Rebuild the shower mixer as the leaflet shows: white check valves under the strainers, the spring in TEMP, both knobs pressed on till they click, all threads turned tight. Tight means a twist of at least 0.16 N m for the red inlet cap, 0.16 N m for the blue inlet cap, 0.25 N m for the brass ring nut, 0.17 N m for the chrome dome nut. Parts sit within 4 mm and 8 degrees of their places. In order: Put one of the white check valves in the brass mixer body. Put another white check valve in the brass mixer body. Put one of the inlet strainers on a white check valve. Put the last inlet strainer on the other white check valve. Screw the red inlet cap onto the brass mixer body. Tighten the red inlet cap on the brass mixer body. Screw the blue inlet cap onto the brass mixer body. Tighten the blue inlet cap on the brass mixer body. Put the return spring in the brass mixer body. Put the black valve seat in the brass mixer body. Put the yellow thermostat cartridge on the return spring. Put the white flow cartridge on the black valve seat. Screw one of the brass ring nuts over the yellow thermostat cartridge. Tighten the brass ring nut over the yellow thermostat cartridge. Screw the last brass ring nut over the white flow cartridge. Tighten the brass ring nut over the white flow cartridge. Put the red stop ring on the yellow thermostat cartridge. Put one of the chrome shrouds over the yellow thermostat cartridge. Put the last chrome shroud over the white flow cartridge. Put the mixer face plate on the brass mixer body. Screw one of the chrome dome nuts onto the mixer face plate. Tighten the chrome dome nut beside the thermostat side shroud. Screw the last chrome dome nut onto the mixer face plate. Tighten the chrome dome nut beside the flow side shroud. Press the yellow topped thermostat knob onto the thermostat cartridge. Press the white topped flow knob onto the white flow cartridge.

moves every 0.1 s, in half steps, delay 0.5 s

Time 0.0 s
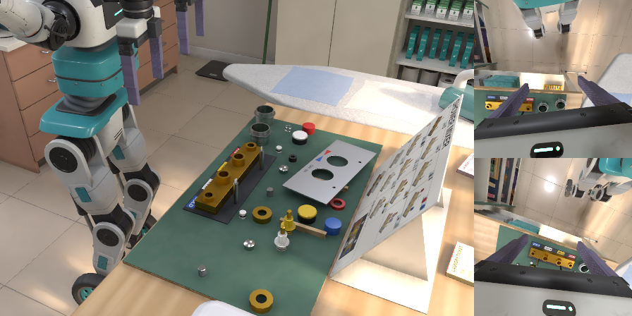C535 R450627498500600500524500597128e377563479 L470629575500600500524500597128e478575649

hold
B500500497
B500500491
B500500482
B500500472
R499500499 L499500499 B500500463
B500500456
R499500499 B500500448
B500500441
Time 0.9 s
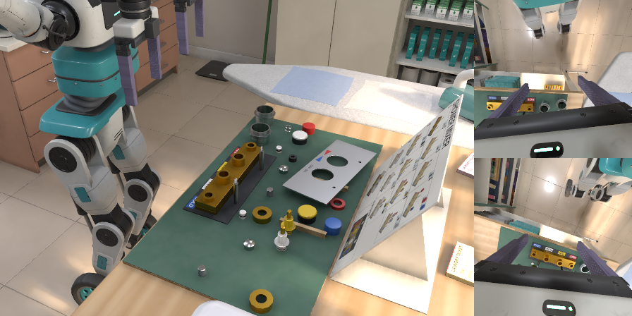C535 R448627496500600500526500597128e375563479 L469629573500600500526500597128e478575647

R499500499 B500500435
L499500499 B500500430
B500500426
R499500501 B500500423
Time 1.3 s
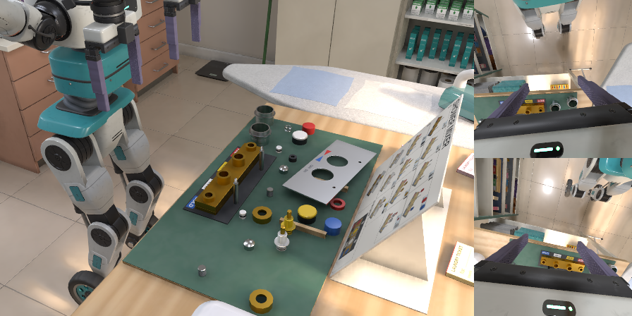C535 R432627488500600500539500592128e357564481 L464629561500600500539500592128e483575632

B500500421
B500500420
B500500421
B500500422
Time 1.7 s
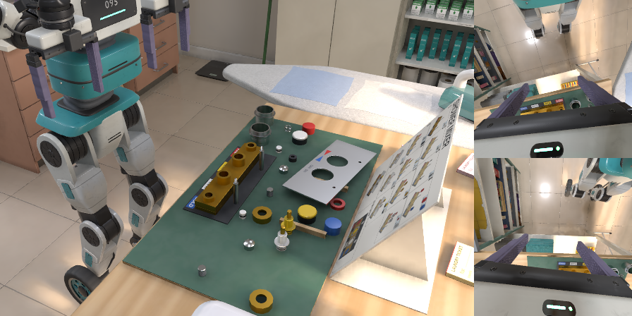C535 R406627480500600500558500582128e331564489 L453629545500600500558500582128e487575610

B500500424
B500500427
B500500431
B500500436
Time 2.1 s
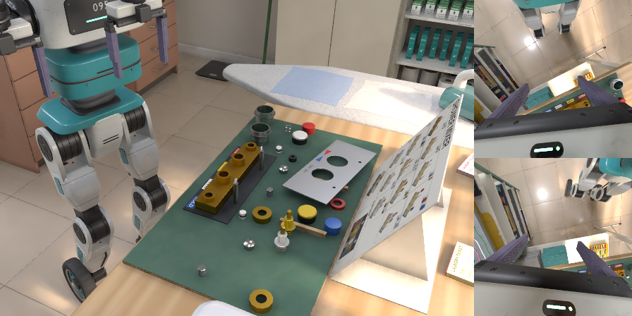C535 R375627478500600500576500565128e304564505 L436629529500600500576500565128e485575584

B500500443
B500500450
B500500457
R501500499 B500500465
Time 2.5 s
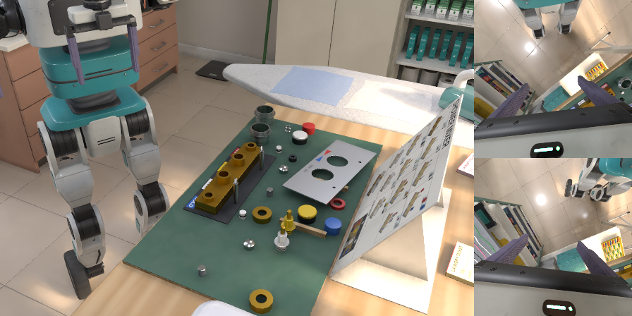C535 R346627483500600500589500546128e284564524 L418629519500600500589500546128e478575561

B500500475
L503500500 B500500484
R503500500 B500500492
B504500498
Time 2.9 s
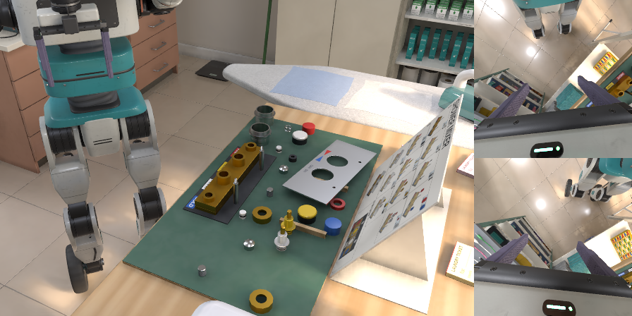C535 R327627490500600500595500532128e272564541 L404629514500600500595500532128e470575546

B512500501
B522500501
B532500500
B542500500
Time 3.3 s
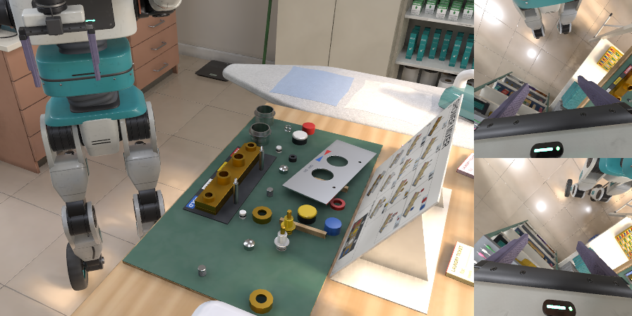C535 R321627493500600500596500526128e269564547 L399629513500600500596500526128e467575542

B549500500
B555500500
B560500500
B564500500
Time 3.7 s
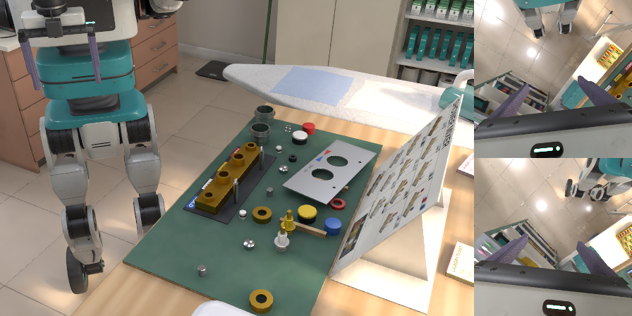C535 R324627484500600500596500527128e272564538 L401629505500600500596500527128e469575533

B566500500
B567500500
B566500500
B563500500
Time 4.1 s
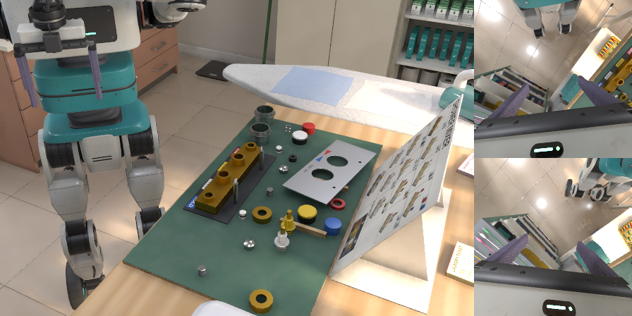C535 R330627461500600500596500527128e278564515 L408629482500600500596500527128e476575510

B559500500
B554500500
B547500500
B539500500
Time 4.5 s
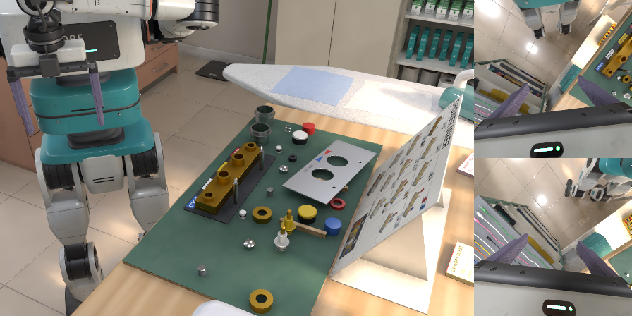C535 R338627432500600500596500527128e286564487 L416629453500600500596500527128e484575482

B531500500
B521500500
B511500500
B503500503
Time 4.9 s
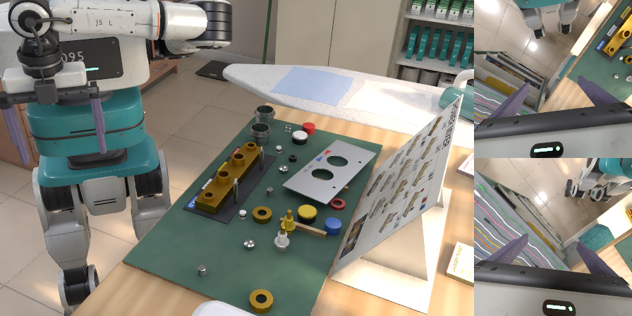C535 R345627409500600500596500527128e292563463 L422630429500600500596500527128e490575459

B499500512
B499500525
R504500498 L503500500 B500500538
B501500549
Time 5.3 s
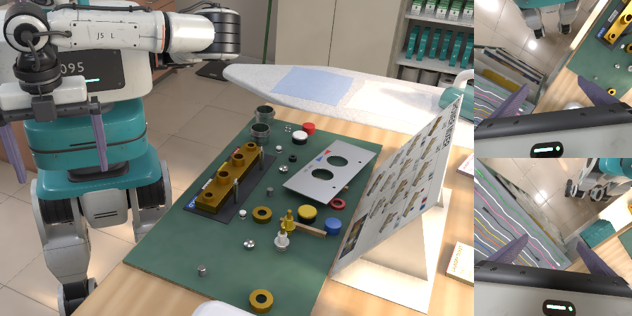C535 R347627399500600500596500527128e295563454 L425630419500600500596500527128e493575449

L503500500 B501500558
B501500565
B500500571
R501500499 B500500574
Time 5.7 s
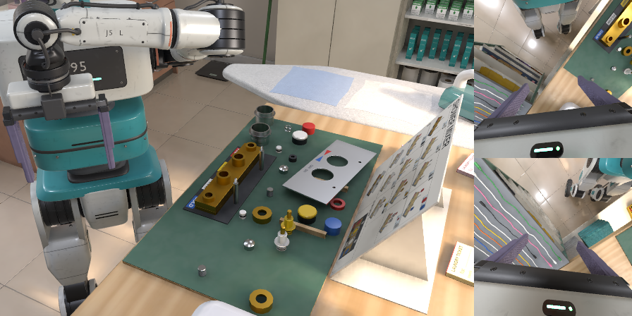C535 R355627396500600500594500533128e299563446 L431629422500600500594500533128e497575456

B500500575
B500500573
B500500569
L500500500 B500500562
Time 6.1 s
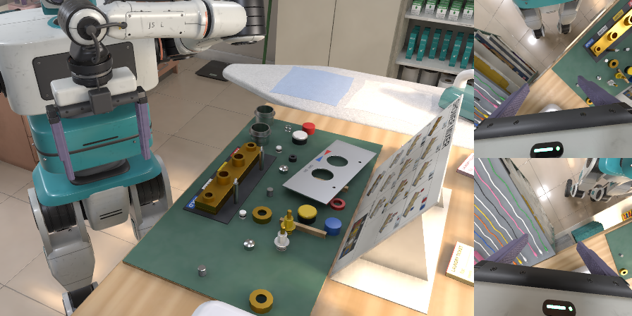C535 R379627388500600500586500551128e315563426 L448629428500600500586500551128e506575474

B500500554
B500500544
R497500500 B500500532
B500500520
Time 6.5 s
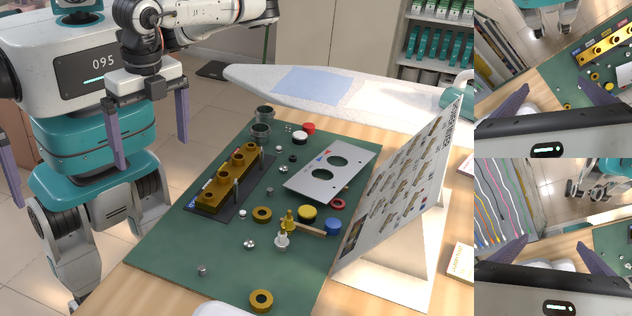C535 R408627385500600500572500569128e336563408 L466629439500600500572500569128e512575497

L499500499
R499500499
L499500499
hold
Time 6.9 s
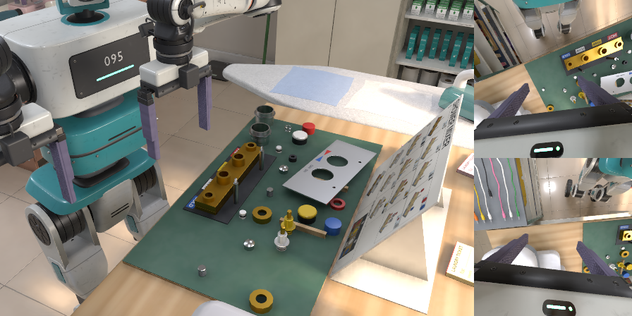C535 R425627386500600500562500578128e351563399 L476629448500600500562500578128e513575512

hold
hold
R499500499
R496500496500502500500
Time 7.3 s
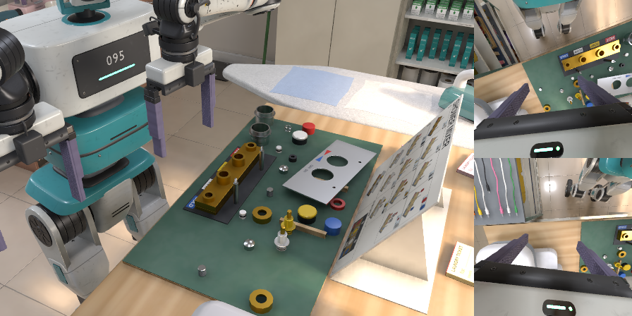C535 R426627386500600500561500579128e352563398 L476629449500600500561500579128e513575513

R491498495501504499500
R487496494500506497500e483506504
R484496491500508497500e481506507
R481498488501508496500e476510506
R477498487504510496500e472514504
R474500487504510496500e471516506
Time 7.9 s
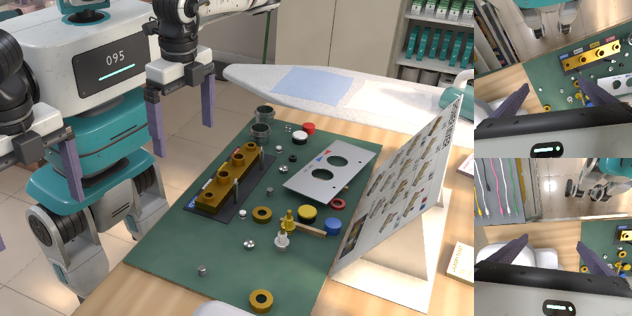C535 R426627386500600500562500579128e351564398 L476629449500600500561500579128e513575513

R474502487504512493500e468522506
R472502489504512493500e465526506
R473504492507512493500e466530505
R474508493507512493500e468534503
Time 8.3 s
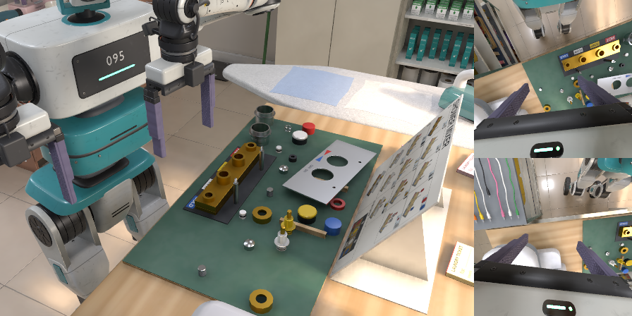C535 R422626384504600501566497575128e346567399 L476629449500600500561500579128e513575513

R478512494508510491500e469538502
R480514498511508491500e473542500
R486516501511508491500
R493518505511506491500
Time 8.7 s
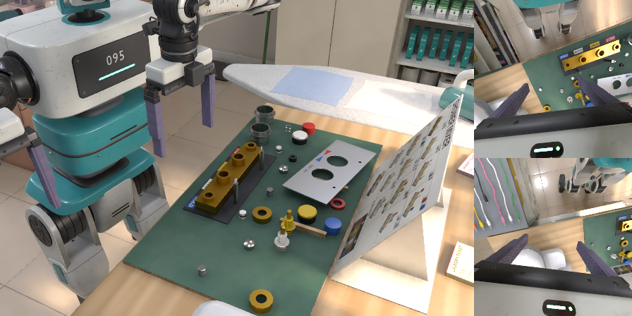C535 R416626381509599504572490568128e338573401 L476629449500600500561500579128e513575513

R498520509511504491500e488550492
R505522512512500492500e491554489
R512522516512498492500e499552486
R518520519512496492500e509552481
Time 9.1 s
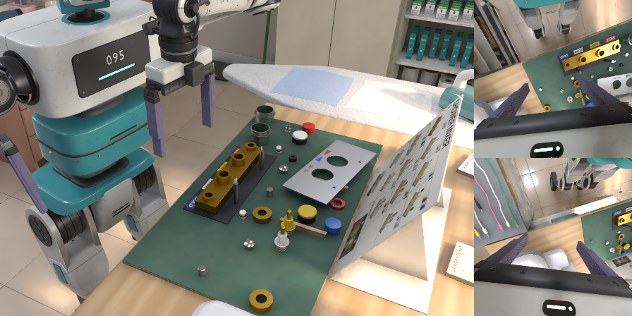C535 R412629380516598510576481562128e333580401 L476629449500600500561500579128e513575513

R524516521511492494500e516554476
R530514524508490494500e524544473
R536512526507488495500
R537508528505486497500
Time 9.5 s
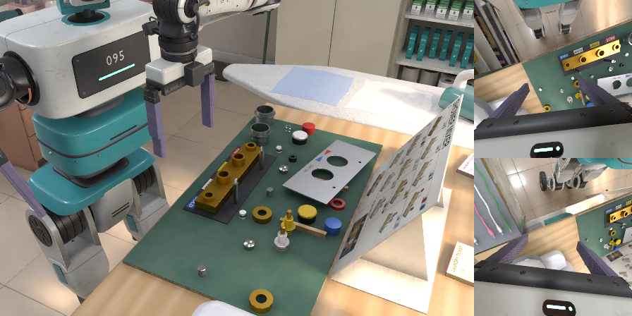C535 R412634382525595519575468558128e330594398 L476629449500600500561500579128e513575513

R538504526501484499500e542526471 Le500500500
R540500527500482500500e542516471
R538494529497482500500e547504475 Le501498501
R536494526496482502500e545498476 Le499500501
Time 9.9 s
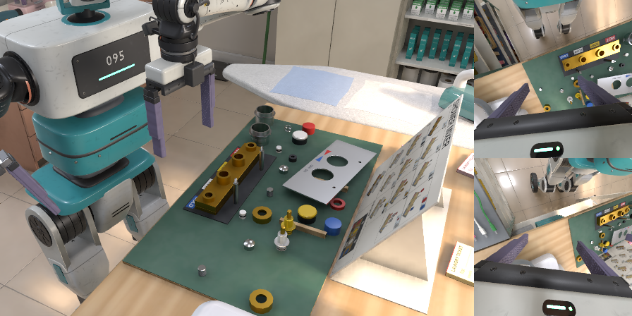C535 R418637387529592528570460559128e334604393 L476629449500600500561500579128e513575513

R531492522493482505500e547490477 Le497500500
R530490521490484505500e549484482
R527488518489486506500e543480485
R521488516488486508500e538472488
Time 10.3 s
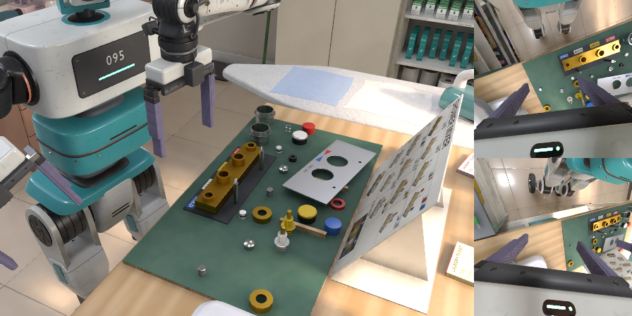C535 R426638393525591532562459567128e344608387 L476629449500600500561500579128e513575513

R518486513486488506500e538468491
R516486509486488506500e532466494
R512486505485490508500e531468495
R509484502483492507500e525466499
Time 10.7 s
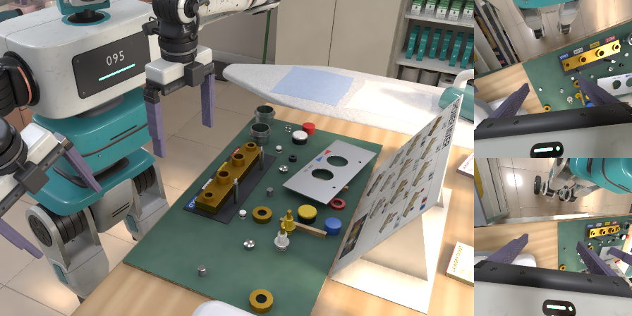C535 R433636398518594529554466577128e355604383 L476629449500600500561500579128e513575513

R506486502485494505500e520464502
R504486501486496506500e519464503
R503488497486496506500e519470503
R503488497488496505500e516476503
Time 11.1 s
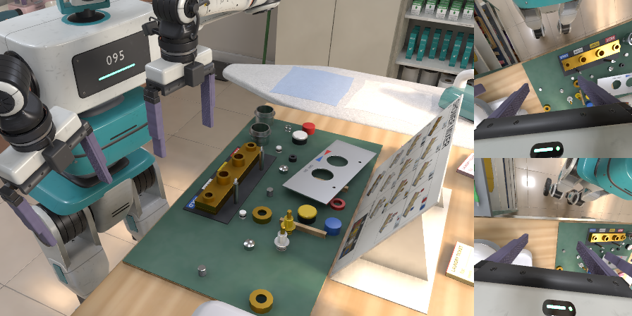C535 R437633401510597521548477585128e363597381 L476630449500600500561500579128e513575513

R501490499490498505500e510478504
R500490497492498503500e509478505
R500492497493498502500e504484504
R500496497496500502500e503488503
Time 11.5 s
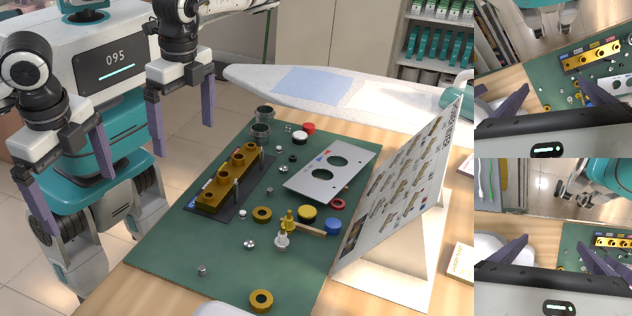C535 R438630401504599509545490589128e367590382 L476629449500600500561500579128e513575513

R499498499
R500498500499500501500
hold
R500500500
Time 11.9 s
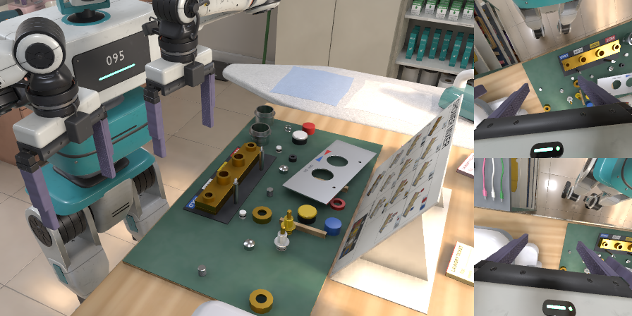C535 R438627400501600502543498590128e369585382 L476629449500600500561500579128e513575513

hold
hold
hold
L518510524500498500460
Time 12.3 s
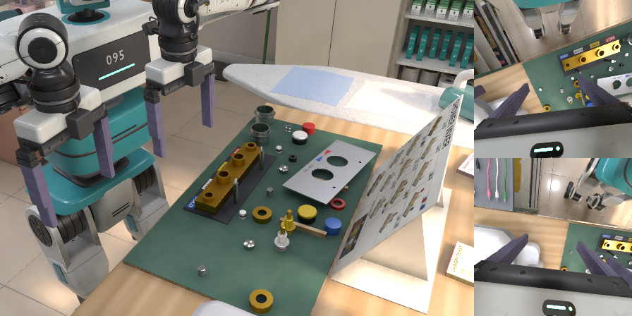C535 R438627400500600500543500590128e370584383 L476629449500600500561500579128e513575513

L538520553500494500460
L554528575500494500460
L560532586500494500460
L563538588501494501460
L563542588501494501460
L563544588503494500460
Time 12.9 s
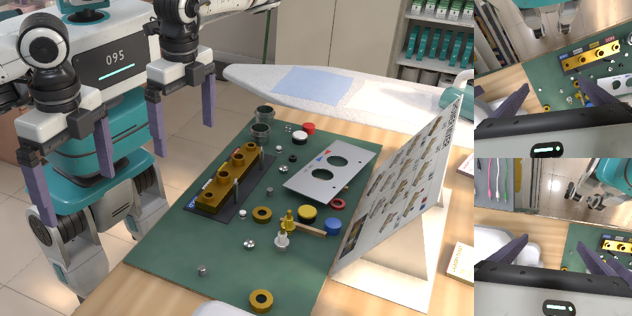C535 R438627400500600500543500590128e370584383 L479631453500600500560500580127e517576519

L563544588501494499471
L562548587501494499500e506534607
L560550586503494500500e498536608
L560548586503494500500e489538603
